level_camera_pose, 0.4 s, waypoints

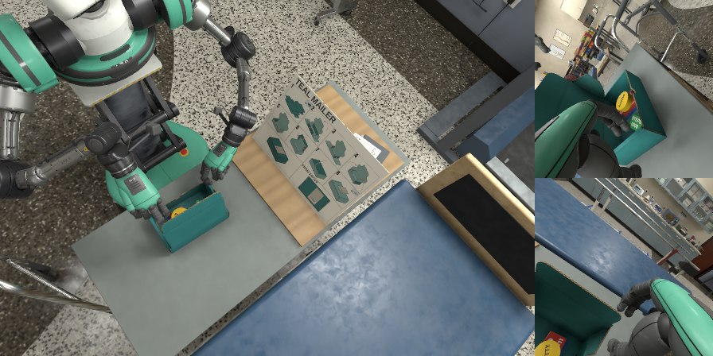R -181 861 255, 9 99 -11, 58 -14 -80, 39, tips 15 20 124, 23 73 125, 7 74 125, -10 40 66, -22 39 60. L -42 1043 423, 9 95 -32, 76 14 63, 48, tips 15 -15 124, 24 -78 126, 7 -79 125, -10 -40 66, -21 -39 60. Base. Camera 1141, 11 92 37, 99 -12 0
R455715314509599489558486420039t500500500i500500500m500500500r500500500l500500500 L489761356509595468576514563048t500500500i500500500m500500500r500500500l500500500 B500500500

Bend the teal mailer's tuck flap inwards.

R473716316509599488558485420039i500501501 L489761356509595469576514564049r500500499
